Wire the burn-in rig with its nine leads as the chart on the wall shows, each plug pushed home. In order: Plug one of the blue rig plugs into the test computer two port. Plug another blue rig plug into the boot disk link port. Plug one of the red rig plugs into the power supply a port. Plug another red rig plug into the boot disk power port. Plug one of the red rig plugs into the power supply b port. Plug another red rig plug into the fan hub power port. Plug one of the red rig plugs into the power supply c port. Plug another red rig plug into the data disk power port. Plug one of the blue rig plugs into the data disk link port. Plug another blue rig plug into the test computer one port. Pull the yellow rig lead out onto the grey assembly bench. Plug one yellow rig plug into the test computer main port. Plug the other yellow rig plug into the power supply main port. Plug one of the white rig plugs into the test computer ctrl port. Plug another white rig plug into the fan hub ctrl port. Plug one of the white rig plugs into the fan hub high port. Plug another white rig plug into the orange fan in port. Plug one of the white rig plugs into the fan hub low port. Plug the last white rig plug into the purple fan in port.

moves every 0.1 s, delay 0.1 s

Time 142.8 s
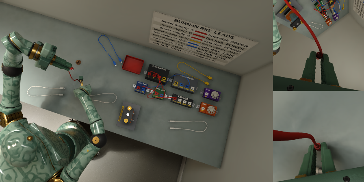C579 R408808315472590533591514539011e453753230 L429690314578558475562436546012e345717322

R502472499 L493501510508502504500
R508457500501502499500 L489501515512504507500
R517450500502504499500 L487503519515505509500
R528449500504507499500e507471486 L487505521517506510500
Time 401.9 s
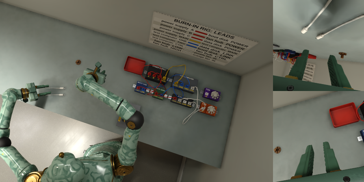C579 R453747327519582554595500468020e503710256 L356795310576558530463500593040e308769222

L518508506500508500500
L526515509500512500500e527516526
L526519509501514500500e534520529
L523523507500513500500e535519526
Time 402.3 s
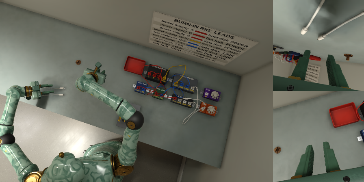C579 R453747327519582554595500468020e503710256 L362798313579557523472500596034e314771228

L518521506500509500500e531514520
L512520504500505500500e522514512
L507517502e513512505
L504514501e506510501
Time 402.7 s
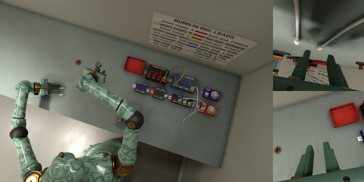C579 R453747327519582554595500468020e503710256 L370808315581557511486500599034e327778237

L502508500e503505500
L501505500
hold
hold
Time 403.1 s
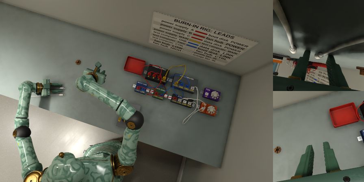C579 R453747327519582555595500468020e503710256 L371811316581557511487500599033e329781237

hold
L500501499
L500500500499500501467
L500499500
hold
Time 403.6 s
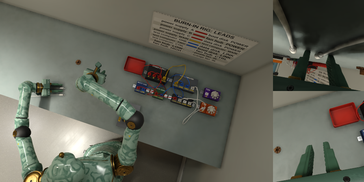C579 R453747327519582554595500468020e503710256 L371811316581557511487500599023e329781237

hold
hold
hold
R491505493499497500540 L500487499
R481512487498494500540 L499473498
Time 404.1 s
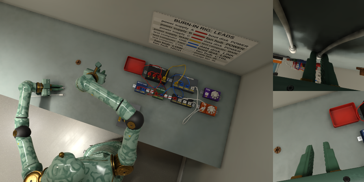C579 R453747327519582554595500468020e503710256 L371811316581558511487500599010e329780238

R469519479498490500540 L497458497502500502500
R462523475497488500531 L495450496504500504500
R459525473497486500500 L494447496508499506500
R459526472497486500500 L493448496512500508500
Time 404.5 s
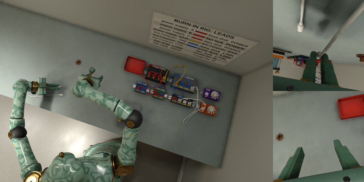C579 R442754320512583554598499480060e500712257 L370796315579560513486497599010e325774236

R459526472496486500500 L493451495515500509500
R459526472496487500500 L493452495516501509500
R459525472496487500500 L492453495517501508500
R459526472497486500500 L493452495517502507500
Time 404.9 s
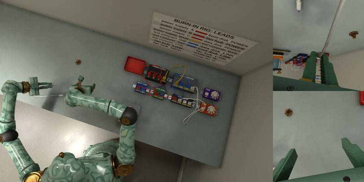C579 R425765309502586551600498499090e494715261 L367776313571565525488476596010e318765232

R459526472497486500500 L494452494517502505500
R459526472496486501500 L496454494516503503500
R459526472496486501500 L496458495514503502500
R459525472496487500500 L497461496512503500500
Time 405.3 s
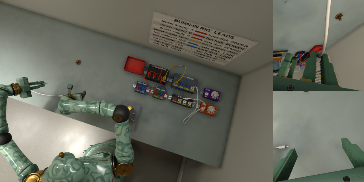C579 R406778296492589545598498521090e481721265 L364754311567562540494451587010e313757229

R460525472497487500500 L499464496510502499500
R461525473497487500500 L499467496509502497500
R467521477497489500500 L500468496509502497500
R475515483498491500500 L500469496509502496500
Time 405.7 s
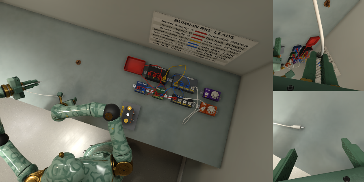C579 R391787286485591540593499537090e471725265 L363742310569556546496440580010e313754228

R486508490499495501500 L501468496509501496500
L501468496509501495500
L502468497509501495500
L503468497509501494500
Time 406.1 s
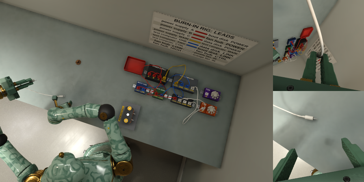C579 R384792281482591536590500544090e466728265 L363729308573546551494431572010e313752228

L503468497508501494500
L503468497507501494500
L504468497506501494500
L505468497505500494500
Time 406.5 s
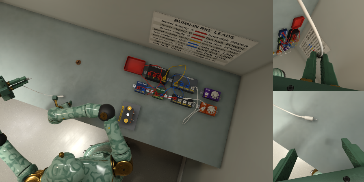C579 R384792281482591536590500544090e466728266 L364716307577534554489424564010e314750228

L505469497504500495500
L505469497504500496500
L506469498503500497500
L506470499502500497500
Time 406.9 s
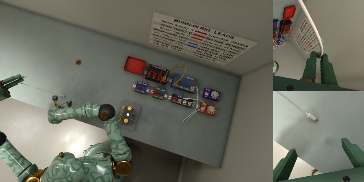C579 R384792281482591536590500544090e466728266 L366703306579525555484421559010e316745230

L507473499
L506476499501500498500
L506479499
L505481499
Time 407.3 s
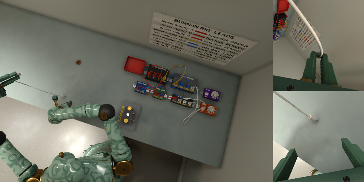C579 R384792281482591536590500544090e466728266 L369692306580521556481420557010e321737231

L505485499
L504489499
L502494499
hold
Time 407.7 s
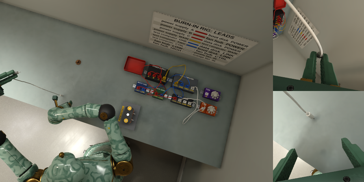C579 R385792281482591536590500544090e466728266 L371686306581520556481420557010e325732232

hold
L500499499
hold
hold
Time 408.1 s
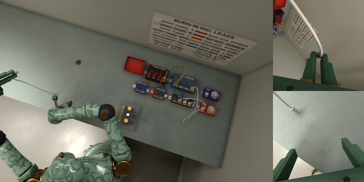C579 R384792281482591536590500544090e466728266 L371685306580520556481420557010e325732232

hold
hold
hold
hold
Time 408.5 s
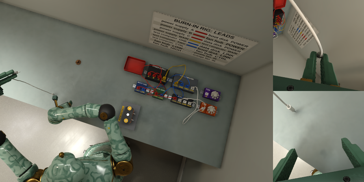C579 R384792281482591536590500544090e466728266 L371685306580520556481420557010e325732232

hold
hold
hold
hold
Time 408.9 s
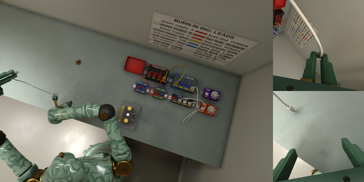C579 R384792281482591536590500544090e466728266 L371685306580520556481420557010e325732232

hold
hold
R492504503503497500460
R483510508506494501460
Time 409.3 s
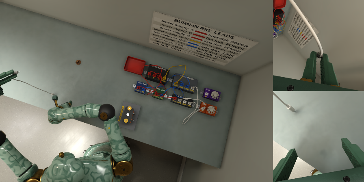C579 R384792281482591536590500544090e466728266 L371685306580520556481420557010e325732232

R475515513509492501460
R470517517511490502478
R469516519512488502500
R470515520512489502500
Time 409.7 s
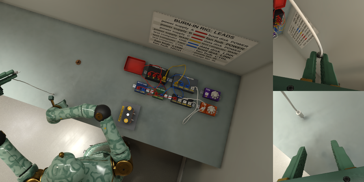C579 R375797286477587544585496553045e459733265 L370685306580520556481420557010e325732232

R472513521508493502500
R475512522504496501500
R480509520
R485507516
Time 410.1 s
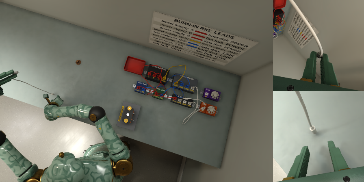C579 R363803295470581550578491562038e451741263 L371685306580520556481420557010e325732232

R490504511
R494502507
R497500504
hold
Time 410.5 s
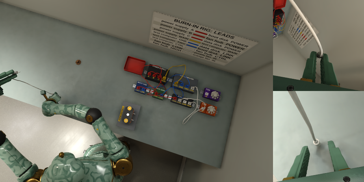C579 R358806300469581550578491562038e446746262 L370685306580520556481420557010e325732232

hold
hold
R498502501
R497504503499501500462
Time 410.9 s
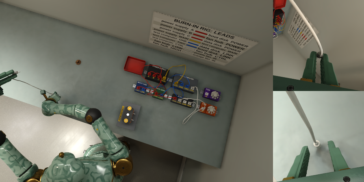C579 R358806301469581550578491562038e445746262 L371685306581520556481420557010e325732232

R497504502
hold
hold
hold
hold
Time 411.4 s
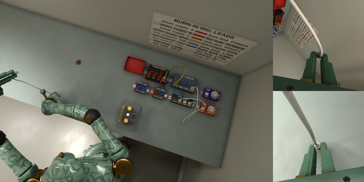C579 R357807302470581550579491561010e444747261 L371685306580520556481420557010e325732232

R501487500
R503473501
R514460505500503500500e514477503
R527457509500507501500e523474507
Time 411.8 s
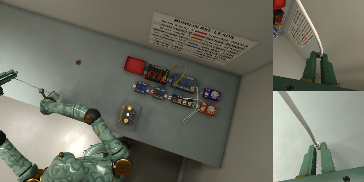C579 R358800302470581550579491561010e445744261 L370685306581520556481420557010e325732232

R540461514500511501500
R547468517499513501500
R551473519499514501500
R553475519499514501500
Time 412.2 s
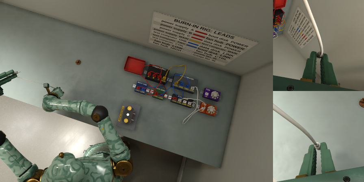C579 R374785308476581554587493549010e456734264 L371685306581520556481420557010e325732232

R554475519499514501500
R553475519499514501500
R553475519500515501500
R553475518500515501500
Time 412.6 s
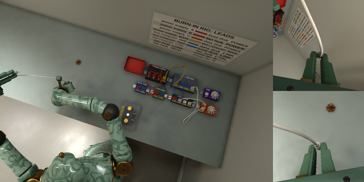C579 R395775316485581557595495531010e472725266 L371685306581520556481420557010e325732232

R553475518499514501500
R553476518499514501500
R553476518500514501500
R552475518500514500500
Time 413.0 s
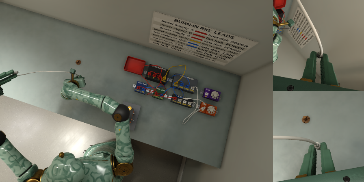C579 R417765324495581558599497511010e485719264 L371685306581520556481420557010e325732232

R552475518499514501500
R552476518499514501500
R552476518500514501500
R550476517500514500500
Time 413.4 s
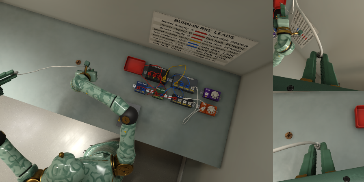C579 R441754333507582557599499489010e497715260 L371685306581520556481420557010e325732232

R542479514500512500500
R532484510500509500500
R518491505
R507497502
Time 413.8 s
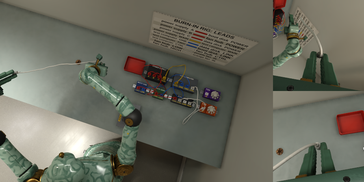C579 R454747338514582556597500477010e500713259 L371685306581520556481420557010e325732232

hold
hold
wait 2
B500499498
B500494490
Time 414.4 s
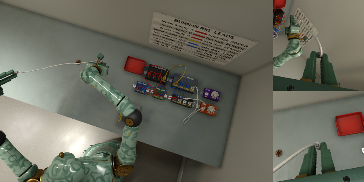C579 R455747338514582556597499476010e501713259 L371685306581520556481420557010e325732232

R501499499500501501500 B500487478
B501480466
R504500500500500501500 B501474455
B500468445
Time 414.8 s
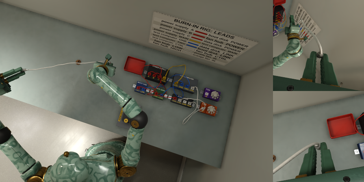C579 R469747338517582555595500470010e511713256 L383685310584520551484420558010e334732239

B499464436
B499460429
B500456424
B500454420
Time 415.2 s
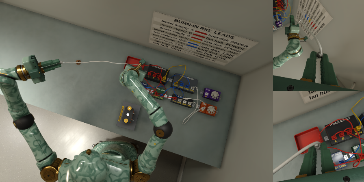C579 R515747331526582551589500454010e541713243 L425685319591520535494420560010e364732258

B499453418
B499453418
B499454420
B499456424
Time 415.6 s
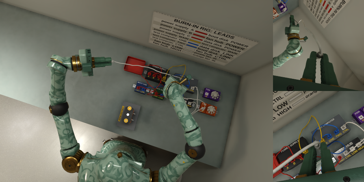C579 R573747310537582543576500435010e578713218 L483685319597520513509420560010e409732274

B499459429
B500463436
B500469444
B500474454
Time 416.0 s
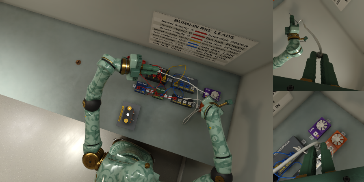C579 R619747280545582535561500421010e604713190 L533685308598521493521420557010e450732279

B500480465
B501487478
B501494489
hold
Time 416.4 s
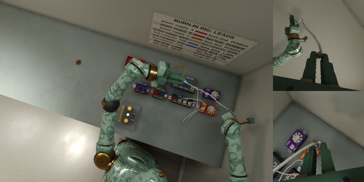C579 R639747261549582530552500415010e615713173 L557685298596521483527420554010e472732278

hold
hold
hold
hold
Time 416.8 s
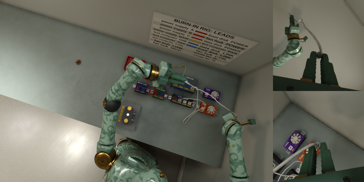C579 R640747261549582529551500414010e616713172 L557685298596520482527420554010e473732278

hold
hold
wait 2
L503503499501500501500
L512513496503499503500
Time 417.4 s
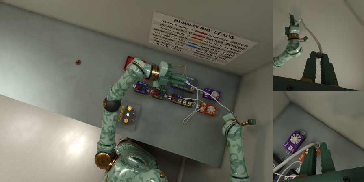C579 R640747261549582530551500414010e616713172 L558685298596520482527420554010e473732278

L529533493506499507500
L544555488510499513500e514512502
L552575485515499520500e519509500
L549586484521499526500e521505496
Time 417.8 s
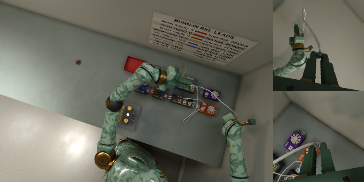C579 R640747261549582529551500414010e616713172 L568698295594531485534419548010e476735279

L541591484525501531500e527499492
L531590485529503536500e533492486
L521591489532504539500e538492483
L513586492534506539500e540493480
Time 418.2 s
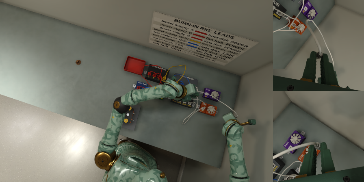C579 R640747260549582529551500414010e616713172 L586735289572570502568430521010e487736276

L506581494533508536500e537497480
L500573495531509531500e532502483
L496567497527510526500e523508488
L494558499522511520500e516512494
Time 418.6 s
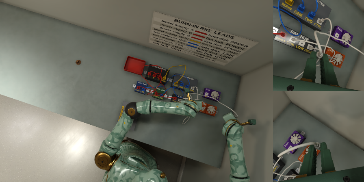C579 R640747260549582530551500414010e616713172 L590769287531588536595471488010e502735268

L493546500517510514500e509509497
L493532499511507509500e505507499
L496516499506504504500e502504500
L498506499e499502501
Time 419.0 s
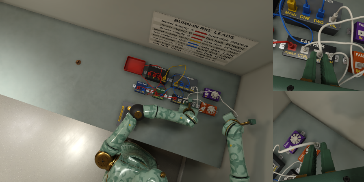C579 R640747261549582530551500414010e616713172 L588789287518581555596498471010e507738266

hold
L499499499499500500500
hold
L500499500
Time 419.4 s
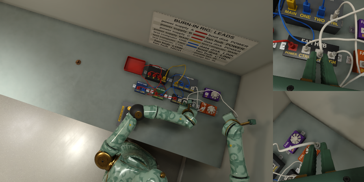C579 R640747261549582530551500414010e616713172 L588791287518581556595500469010e507739267

L501501501
L505508506501500500500
L508515511502500500500
L507519510
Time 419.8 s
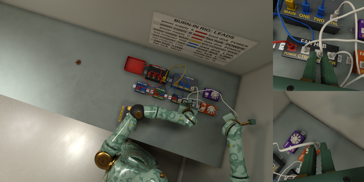C579 R640747261549582530551500414010e616713172 L589793288518581556595500470010e508740266

L504516505
hold
L499502499
L499500499
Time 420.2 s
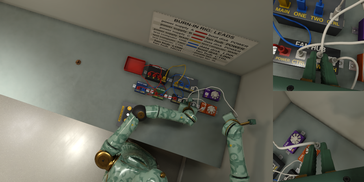C579 R640747261549582529551500414010e616713172 L591799291518580557595501469010e510745266

hold
hold
hold
hold
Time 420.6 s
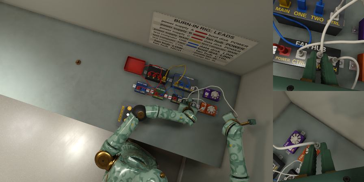C579 R640747261549582529551500414010e616713172 L591799291518580557595500470010e510745266

L499501500
L499503500
L499504499
L499505499
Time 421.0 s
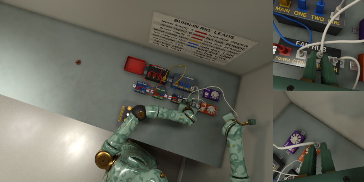C579 R640747261549582530551500414010e616713172 L590800291518580557595500470010e510745266

L499507499
L500509500
L500507501
hold
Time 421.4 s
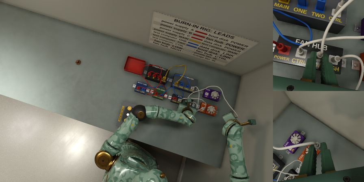C579 R640747260549582530551500414010e616713172 L590802291518580557595500470010e510747267

hold
hold
L500505501
L500508502
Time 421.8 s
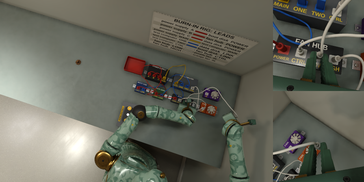C579 R640747260549582530551500414010e616713172 L590802291518580557595500470010e510747267

L500512502
L501514503
L501512503
L500511502
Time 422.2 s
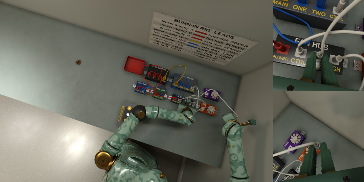C579 R640747260549582530551500414010e616713172 L590804291518579558595500470010e510748267

hold
hold
hold
L500513502
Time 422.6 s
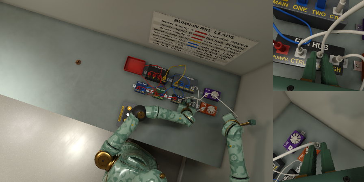C579 R640747260549582530551500414010e616713172 L590804291519579558595500470010e510748267

L500515502
hold
hold
hold
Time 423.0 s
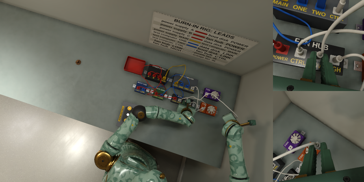C579 R639747260549582530551500414010e616713172 L590804291519578559595500470010e510749267

hold
L500507501
L500500500497500502510
L499499499498500501500
